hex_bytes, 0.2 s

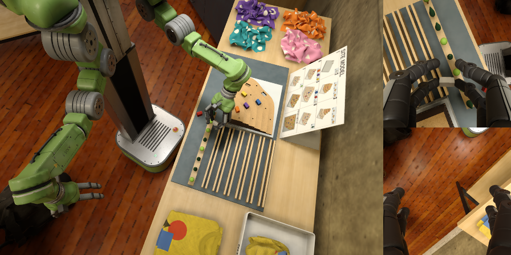R -374 807 106, 0 100 0, 91 0 41, 126, tips 18 -74 147, 18 74 147, -18 74 147, -18 -74 147. L 111 877 441, -26 89 -36, -75 5 66, 22, tips 19 19 147, 18 -19 146, -18 -20 147, -18 20 147. Base. Camera 1028, 1 90 43, 100 -1 0

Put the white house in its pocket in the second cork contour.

8008008008008008000008008008008008008008008008008008008005B883A66582E7BF7C5D24800800800800800800800800800800800800800800800
